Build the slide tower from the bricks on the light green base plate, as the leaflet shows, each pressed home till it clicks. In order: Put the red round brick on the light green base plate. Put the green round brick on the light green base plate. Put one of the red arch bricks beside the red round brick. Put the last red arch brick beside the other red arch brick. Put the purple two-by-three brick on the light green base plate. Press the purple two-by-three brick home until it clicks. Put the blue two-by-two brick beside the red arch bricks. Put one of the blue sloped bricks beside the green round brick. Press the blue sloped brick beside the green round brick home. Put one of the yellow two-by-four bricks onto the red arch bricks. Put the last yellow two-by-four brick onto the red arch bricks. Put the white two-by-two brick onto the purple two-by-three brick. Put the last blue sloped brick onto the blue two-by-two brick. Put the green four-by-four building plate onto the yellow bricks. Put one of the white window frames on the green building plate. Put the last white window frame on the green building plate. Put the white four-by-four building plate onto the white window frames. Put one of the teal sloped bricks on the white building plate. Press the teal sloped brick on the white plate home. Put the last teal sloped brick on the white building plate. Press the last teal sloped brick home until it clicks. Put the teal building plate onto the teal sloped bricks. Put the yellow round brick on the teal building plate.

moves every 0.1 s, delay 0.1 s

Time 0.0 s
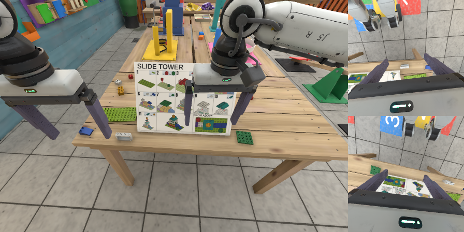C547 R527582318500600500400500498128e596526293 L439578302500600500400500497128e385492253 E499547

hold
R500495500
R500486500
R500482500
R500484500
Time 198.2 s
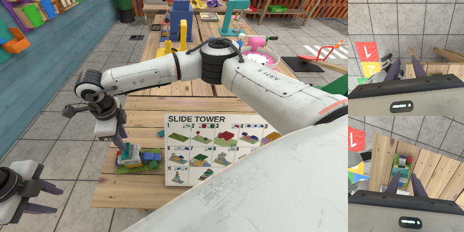C550 R452620317500600500487500599039e526544325 L403631266500600500487500599040e375559197 E471550

R503498555 L466500487
R503501549 L476505490
R502506537 L488505494
R501510525 L496502498
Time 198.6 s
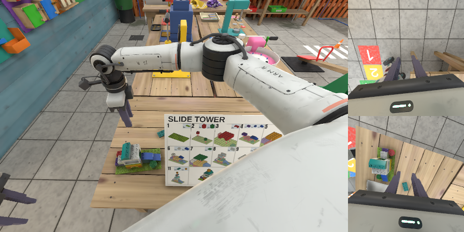C550 R453618341500600499487501599039e526543326 L388630260500600500487500599040e374554187 E471550

R500508513
hold
hold
hold
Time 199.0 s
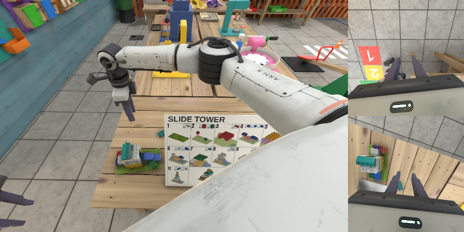C550 R453621348500600499487500599039e524544325 L387631259500600500487500599040e374554186 E471550

B500500499
B500500490
B500500475
R501501501 L500500501 B500500459
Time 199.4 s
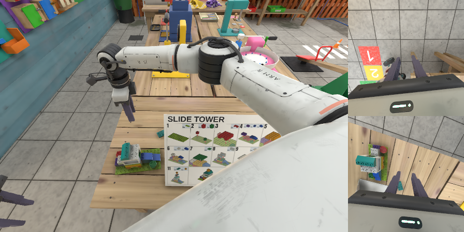C550 R453621348500600500487500599039e525544325 L387631260500600500487500599040e374554186 E471550

R502501501 B500500446
L501500501 B500500437
R501500500 B500500434
B500500437
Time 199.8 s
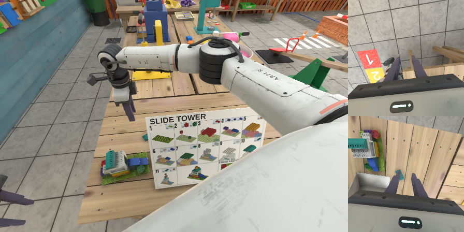C550 R454621348500600500487500599039e525544325 L387631260500600500487500599040e374554187 E471550

B500500445
B500500457
B500500473
R499500500
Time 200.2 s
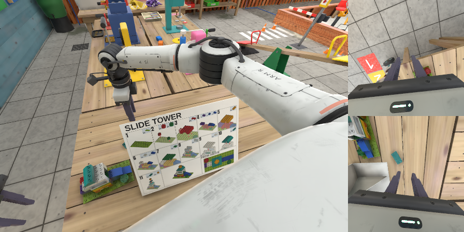C550 R454621348499600500487500599039e525544325 L387631260500600499487500599040e374554187 E471550

R498500499 L499500499
hold
hold
hold
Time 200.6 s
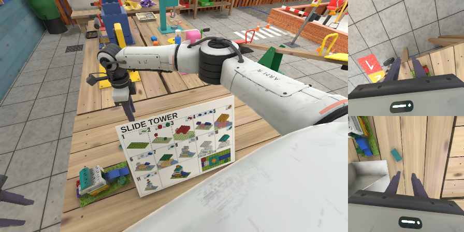C550 R453621348500600500487500599039e525544325 L387631260500600500487500599040e374554187 E471550

R514500505500500500537
R528501510
R542501516
R549501519500501501500
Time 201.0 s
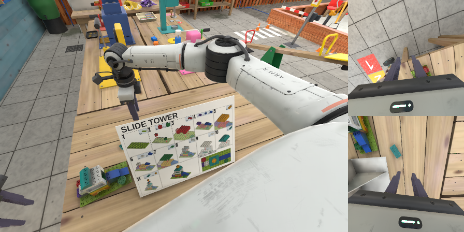C550 R460621350500600500487500599039e531544327 L387631260500600500487500599040e374554186 E471550

R552500521
R553500521499501501500
R552501522499502501500
R552501522499502501500
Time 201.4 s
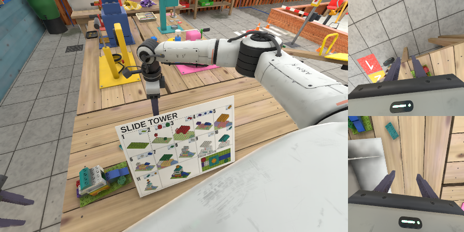C550 R482621359498600500488500599076e552544331 L387631260500600500487500599040e374554186 E471550

R552500522499502502500
R552500521500503502500
R552501520500504502500
R552502520499504503500
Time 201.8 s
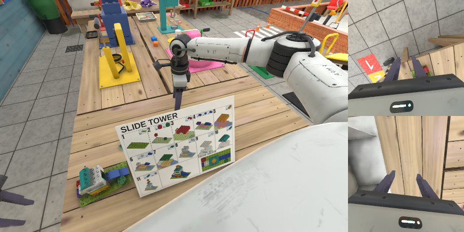C550 R505621369495600500492500600076e571544329 L387631260500600500487500599040e374554186 E471550

R554502520499505504500
R555502520500505504500
R557504520500505504500
R558506518500506504500
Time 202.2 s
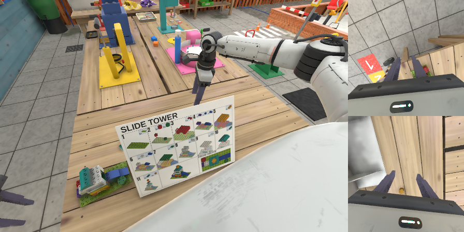C550 R529622377489599500499500600076e587544324 L387631260500600500487500599040e374554186 E471550

R560508512501507505500
R560510503501507506500
R556513488501507506500
R549517471501507505500
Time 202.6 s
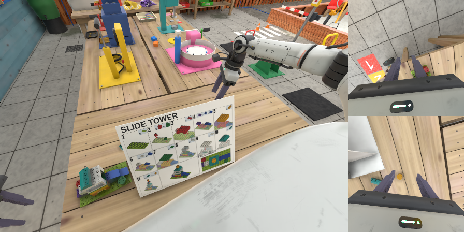C550 R555625382481598502509500600076e601545316 L387631260500600500487500599040e374554186 E471550

R538519456501507505500
R527519447501507506500
R513519446500506505500
R501518450500505504500
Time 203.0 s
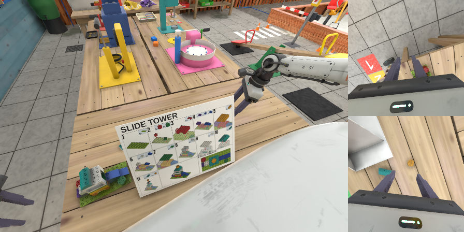C550 R572634365473596506520499598076e619540298 L387631260500600500487500599040e374554186 E471550

R492516459500504504500
R488514469
R489513482499501501500
R493511493
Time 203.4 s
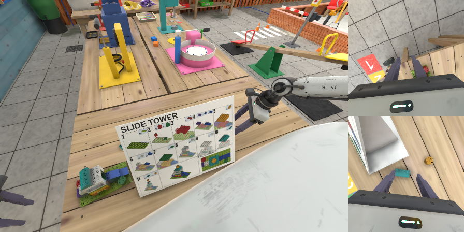C550 R570641347469595509525500597076e624535288 L387631260500600500487500599040e374554186 E471550

R497507498
hold
hold
hold
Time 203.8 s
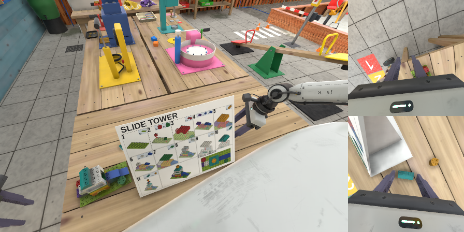C550 R569644345469595508526500597076e624535289 L387631260500600500487500599040e374554186 E471550

hold
hold
R500507501
R500515501
R500519500
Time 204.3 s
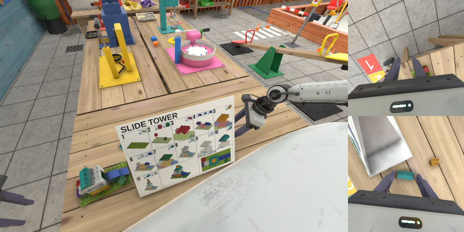C550 R568646345468595508526500597076e623536290 L387631260500600500487500599040e374554187 E471550

R501517500
R500510500
R500504500
hold
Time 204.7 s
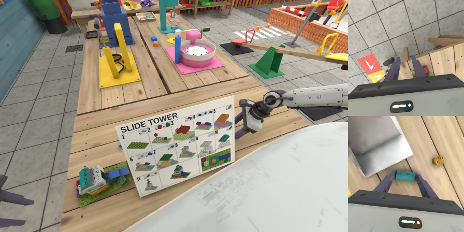C550 R569652345468595508526500597076e622539293 L387631260500600500487500599040e374554186 E471550

hold
R500500500500500500460
R500500500500500500460
R500500500500500500460
hold
R500500500500500500460
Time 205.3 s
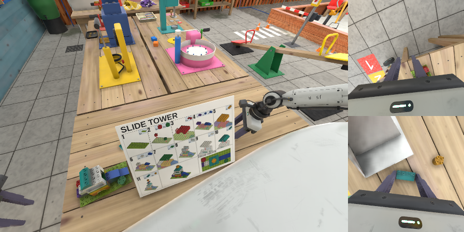C550 R569652345469595508526500597063e622539293 L387631260500600500487500599040e374554186 E471550

R500500500500500500490
R500500500500500500490
R500500500500500500490
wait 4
R504485503
R509470508
R511463523
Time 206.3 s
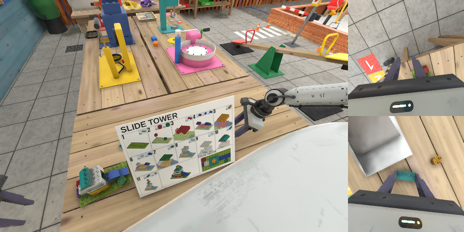C550 R570647346469595508526500597063e622538292 L387631260500600500487500599040e374554186 E471550

R510464537
R502468546500498500500
R492472549501496500500
R480478548500495500500e477513534
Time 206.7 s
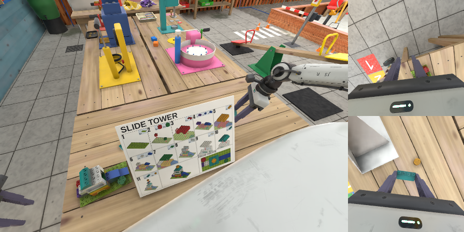C550 R572632363468594507524501597063e622537293 L387631260500600500487500599040e374554186 E471550

R470484545500495499500e470510539
R461487541501495499500e466511537
R455488534501495499500e465509533
R449492520501494500500
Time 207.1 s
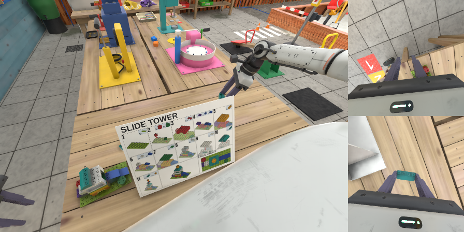C550 R558625381468594504516501599063e609543309 L387631260500600500487500599040e374554186 E471550

R445491509501494500500
R443493496500494500500
R443495487501494500500
R444496481501495501500
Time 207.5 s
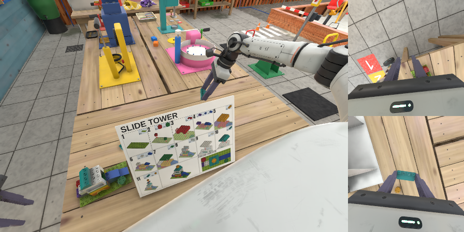C550 R533622383468595501506501600063e596544319 L387631260500600500487500599040e374554186 E471550

R445496479500495501500
R446496479500494501500
R446496479500494500500e474499512
R445496478500494500500e471497512
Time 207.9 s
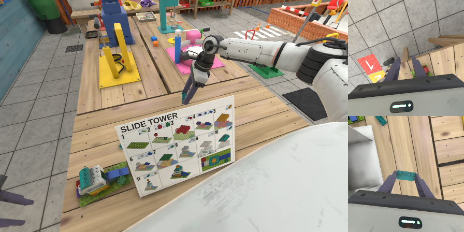C550 R509620374467594500498500600063e587545324 L387631260500600500487500599040e374554186 E471550

R445496478500494500500e467498512
R445496479500494501500
R446496479499494501500
R446496479500494500500
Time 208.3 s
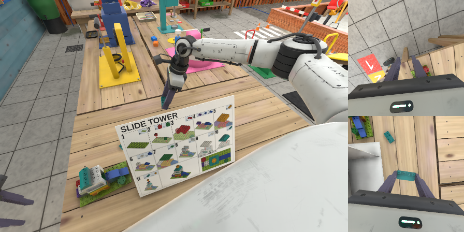C550 R485618365468594496489500599063e573544329 L387631260500600500487500599040e374554186 E471550

R446496479500494500500
R446496478500494500500
R446496478500494501500
R446497476501495501500
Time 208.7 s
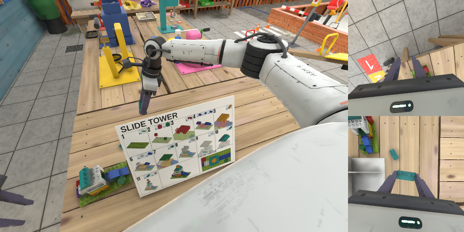C550 R461616355468595492479501598063e553545331 L387630260500600500487500599040e374554186 E471550

R447497474501495501500
R449496472500494500500
R450496470500494500500
R451496467500494501500
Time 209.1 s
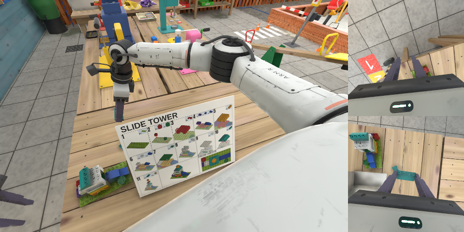C550 R438615343469595490471501596063e532545328 L387630260500600500487500599040e374554186 E471550

R453496465501494501500
R456497463501494501500
R460497460500495500500
R473498453500495500500
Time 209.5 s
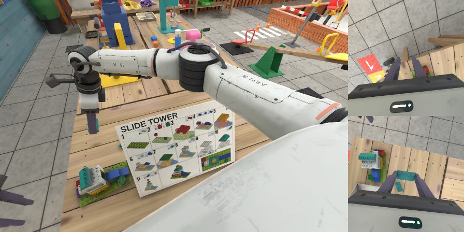C550 R418614327470595487462500593063e513545318 L387631260500600500487500599040e374554186 E471550

R489498447500494501500
R509500447500494501500
R525501450500495500500e522496516
R530502453e521493515
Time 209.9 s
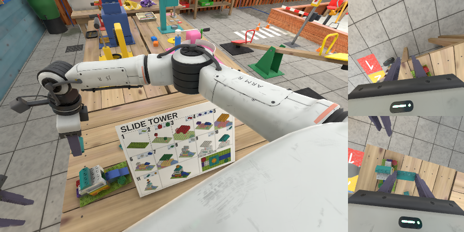C550 R416613304470595486455499589063e509544316 L387631260500600500487500599040e374554186 E471550

R530503457e517496511
R526509469e514502508
R521514481
R513517492
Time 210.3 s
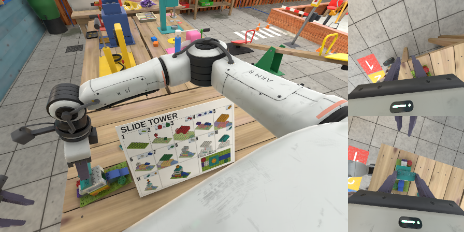C550 R428616288471594485453499589063e517543322 L387631260500600500487500599040e374554186 E471550

R505515498
R501509500
hold
hold
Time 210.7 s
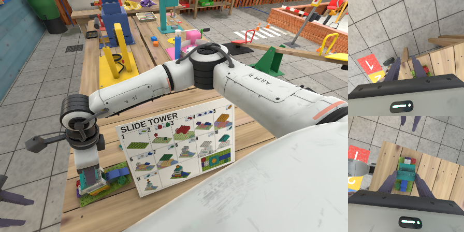C550 R430621287471594485453500589063e519546322 L387631260500600500487500599040e374554186 E471550

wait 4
R501502502
R501504503
R500509502
R500512500
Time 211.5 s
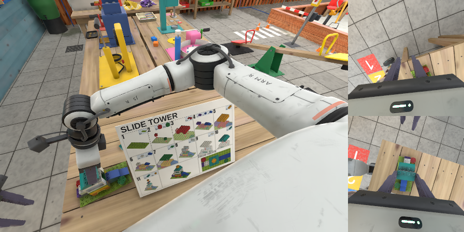C550 R430622288471595485453500588063e520546322 L387631260500600500487500599040e374554186 E471550

R499510499
R499506499
R499505500
R500504500
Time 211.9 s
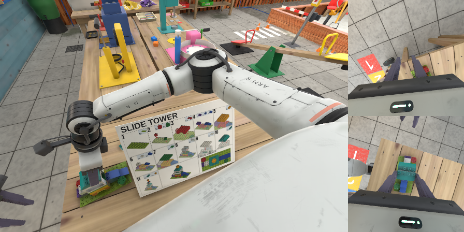C550 R430626287471595485453500588063e519549322 L387631260500600500487500599040e374554186 E471550

hold
R500502500
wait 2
R500501501500500500510
R500501501500500500505
hold
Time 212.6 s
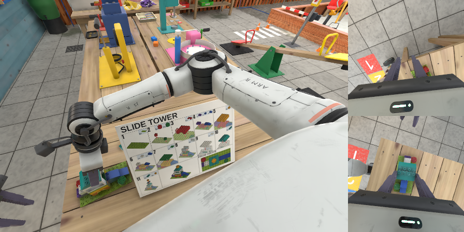C550 R430627288471594485453500588063e519549322 L387631260500600500487500599040e374554186 E471550

hold
hold
hold
hold
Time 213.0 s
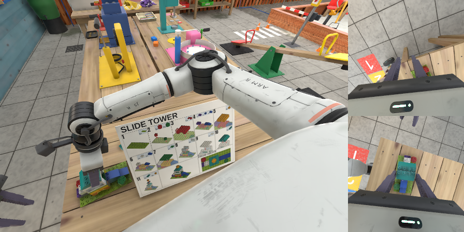C550 R430627288471595485453500588068e519549322 L387631260500600500487500599040e374554186 E471550

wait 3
R500488499
R500478499
R500483500
R500495500500500499476
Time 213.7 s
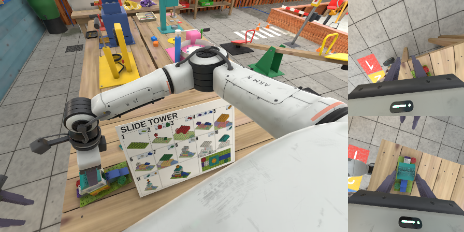C550 R430623288471595485453500588068e519547322 L387631260500600500487500599040e374554186 E471550

R501501501503500494500
R502502501506500490500
R502502501507500488500
R503502502507500487500
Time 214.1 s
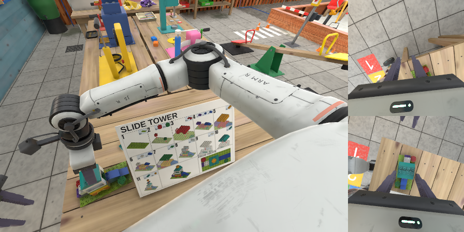C550 R430622288479597489453500588062e514544320 L387631260500600500487500599040e374554186 E471550

R503501502507500487500
R503501501506500488500
R501500500504500493500
hold
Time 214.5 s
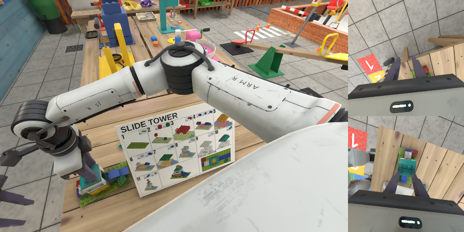C550 R432622288498600499453500588044e503541312 L387631260500600500487500599040e374554186 E471550

hold
R501500501500500500495
hold
R500500500
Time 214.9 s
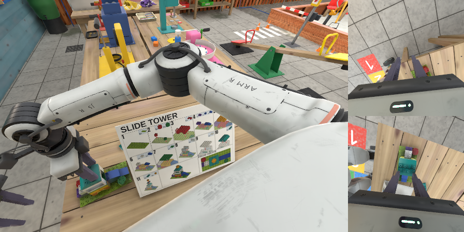C550 R432622289500600500453500588044e502541311 L387631260500600500487500599040e374554186 E471550

hold
hold
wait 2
R500502500
R500506500
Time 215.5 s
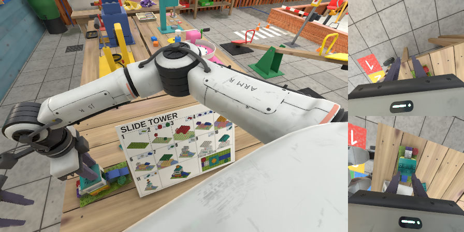C550 R432622289500600500453500588039e502541311 L387631260500600500487500599040e374554186 E471550

R503515500
R505521500
R506522500
hold
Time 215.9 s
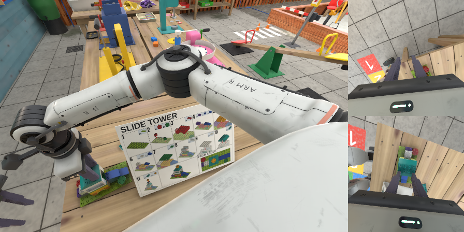C550 R431624289497600500453499588039e502542312 L386631260499600500487500599040e373554187 E471550

hold
hold
R503509500
R500497503 L499499503500500500524
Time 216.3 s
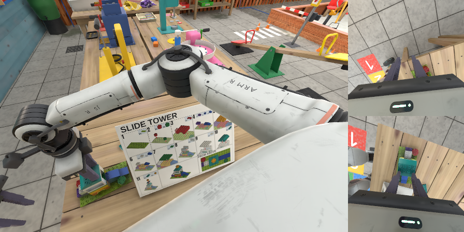C550 R431624289497600499453500588039e503542312 L386631260500600500487500599040e374554187 E471550

R499485518501503497500 L502493512500503500500
R498475535501507499500 L507488524500507500500
R501477548501509500500 L513489539500510500500
R503484553500510500500 L517493549500513500500
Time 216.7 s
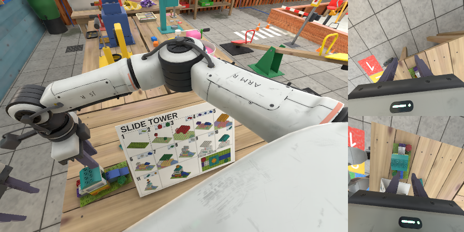C550 R431617299500600500460500591039e504539312 L389627267500600500494500600064e374555192 E471550

R507489556500511500500 L521497552500515500500
R512491555500511500500 L524500551500515500500
R518493553500512500500 L527502550500515500500
R524494551501513500500 L530504548501515500500
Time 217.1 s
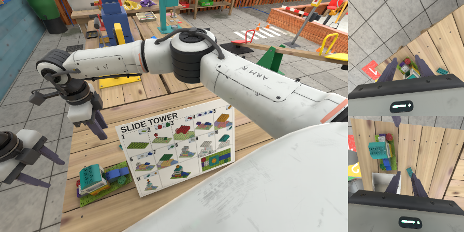C550 R435612323500600499475501597039e509537316 L398626290500600499516501599064e378560215 E471550

R530496548501513500500 L533505546501515501500
R535497545500512500500 L536507544501515501500
R541499540500512500500 L539509542501515500500e529500542
R545501535500512500500 L540511539501515500500
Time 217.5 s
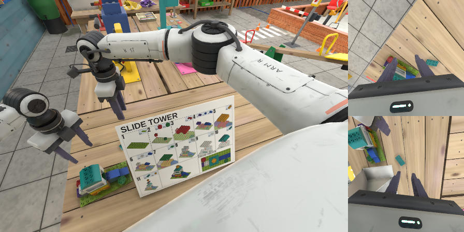C550 R449610344500600499494501600039e519536323 L413629310500600499539501592064e389562237 E471550

R548503529501512500500 L541513536501514500500
R550504525500512499500 L542516532501514500500
R548506520500510499500 L540519528501513500500
R544509514500508500500 L535522523501510500500
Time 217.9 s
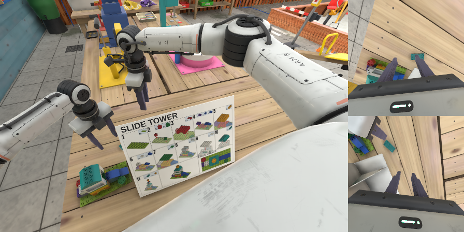C550 R471612356500600500513500599039e538536330 L431635325500600499558501582064e405563253 E471550

R535513509500507500500 L525523516501507500500
R525515506500505499500 L515523509501505500500
R512515503 L507519504
R504512501 L502514501
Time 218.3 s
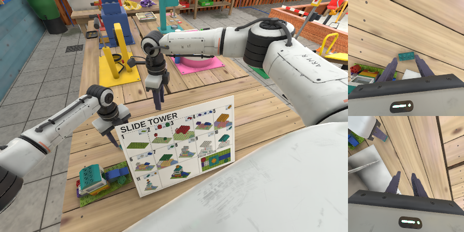C550 R484617360500600500521500598039e552537331 L441645331500600499566501575064e418566261 E471550

R500506500500500500500 L500507500
hold
R500500500
hold
hold
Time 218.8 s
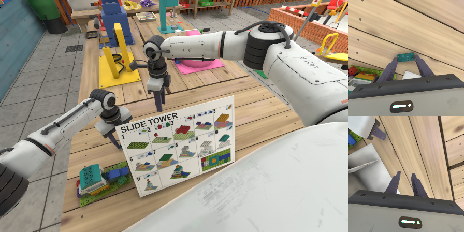C550 R485620360500600500521500598039e553539331 L442648331500600500566500575064e420567261 E471550

L500504499
L500508499
L500510499
L501509500
